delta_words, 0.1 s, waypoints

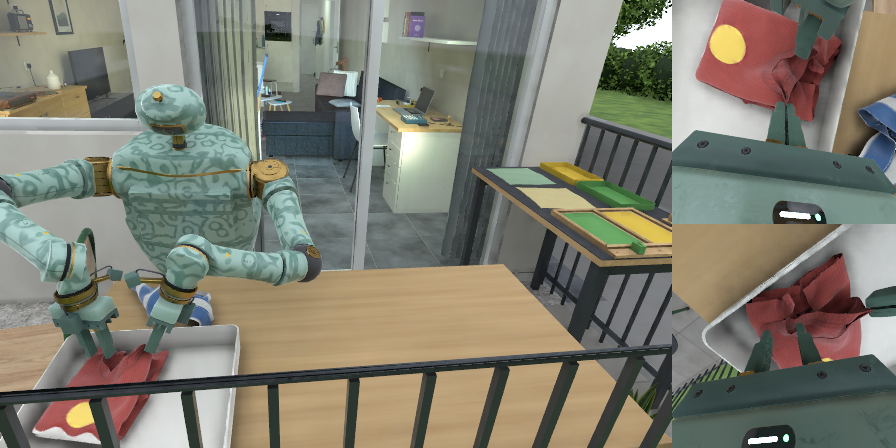R -462 620 653, 13 99 -3, 97 -14 -19, 33. L -351 599 652, -42 89 -19, -12 16 98, 1. Base. Camera 1461, 2 43 90, 100 -4 0

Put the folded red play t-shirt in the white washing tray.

R right 2 down 8 near 1 tipleft 1 L left 1 down 1 close 1 B500499500
